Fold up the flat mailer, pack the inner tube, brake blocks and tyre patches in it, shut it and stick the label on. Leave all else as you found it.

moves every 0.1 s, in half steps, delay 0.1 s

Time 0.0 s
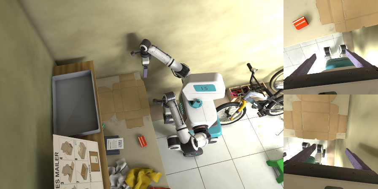C563 R514815467500600500490500600128e576777438 L550836383500600500490500600128e576785314

hold
R500498500 L500498500
R500492500e500492500 L500492500e500492500
R500484500e500482500 L500484500e500482500
R500476500e500474500 L500476500e500474500
R500468500e500466500 L500468500e500466500
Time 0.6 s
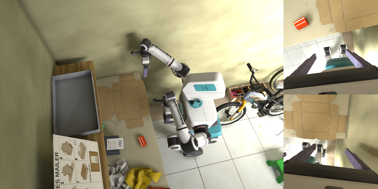C563 R514812467500600500490500600128e576773438 L550833383500600500490500600128e576782314

R500460500e500460500 L500460500e500460500
R500454500e499458501 L500454500e500458500
R500448500e497458506 L500448500e501458501
R500452500e498460504 L500452500e501458501
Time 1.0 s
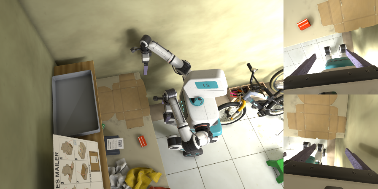C563 R514803467500600500490500600128e576764439 L550824383500600500490500600128e576772315

R500460500e500460500 L500460500e500460500
R500460500e500460500 L500460500e500460500
R500460500e499460499 L500460500e500460500
R500460500e500460500 L500460500e500460500
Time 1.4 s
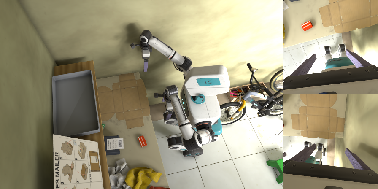C563 R514793467500600500490500600128e576756439 L550814383500600500490500600128e576764315

R500462500e501460499 L500462500e499460499
R500460500e501458499 L500460500e500460500
R500458500e500458500 L500458500e500458500
R500458500e500458500 L500458500e500458500
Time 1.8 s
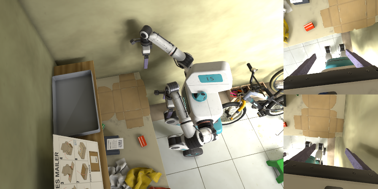C563 R514784467500600500490500600128e576746439 L550805383500600500490500600128e576755315

R500458500e500458500 L500458500e500458500
R500460500e500458500 L500460500e500458500
R500458500e500458500 L500458500e500458500
R500458500e500458500 L500458500e500458500
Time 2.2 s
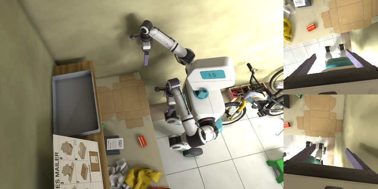C563 R514775467500600500490500600128e576737439 L550796383500600500490500600128e576745315

R500458500e500458500 L500458500e500458500
R500460500e501458499 L500460500e500458500
R500460500e501458499 L500460500e500458500
R500458500e500458500 L500460500e500458500
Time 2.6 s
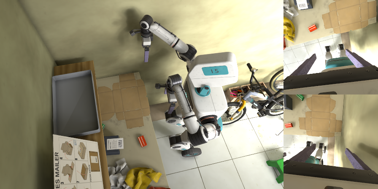C563 R514766467500600500490500600128e576728439 L550787383500600500490500600128e576736315

R500458500e500460500 L500458500e500458500
R500460500e500460500 L500460500e500460500
R500462500e500460497 L500460500e500460500
R500458500e500458500 L500458500e500458500
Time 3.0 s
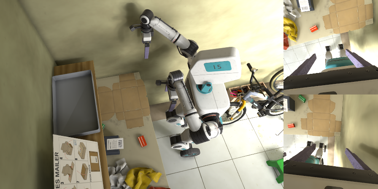C563 R514757467500600500490500600128e576719438 L550778383500600500490500600128e576727315

R500458500e500458500 L500458500e500458500
R500458500e500458500 L500460500e500460500
R500460500e500460500 L500460500e500460500
R500460500e500460500 L500460500e500460500
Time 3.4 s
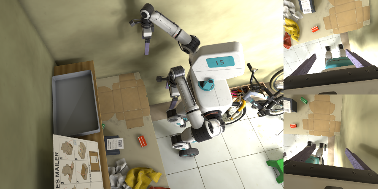C563 R514747467500600500490500600128e576710439 L550769383500600500490500600128e576718315

R500466500e501460499 L500464500e499460499
R500472500e503460494 L500472500e497462497
R500480500e503472494 L500482500e499472499
R499488499e501486499 L500490500e500486500
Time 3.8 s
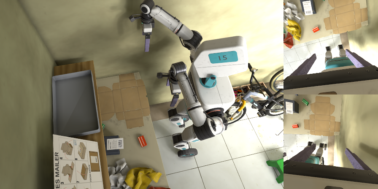C563 R514740467500600500490500600128e576702438 L550762383500600500490500600128e576710314

hold
hold
hold
hold
L500498500
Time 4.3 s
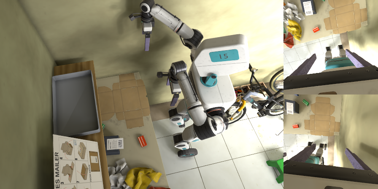C563 R514740467500600500490500600128e577702438 L550761383500600500490500600128e576710314

Re509492513
Re516486523
Re519484526
hold
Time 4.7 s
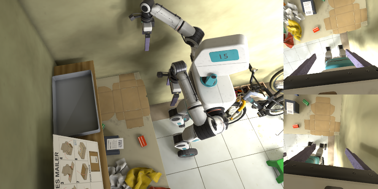C563 R514740467500600500490500600128e579699442 L550761383500600500490500600128e576710314

hold
R500500500e504498507
hold
hold
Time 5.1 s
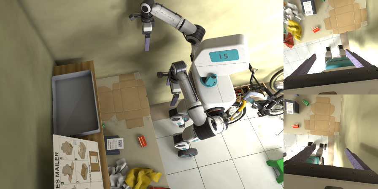C563 R514740467500600500490500600128e580699443 L550761383500600500490500600128e576710314

hold
B500500501
B500500505
B501500512
B501500520
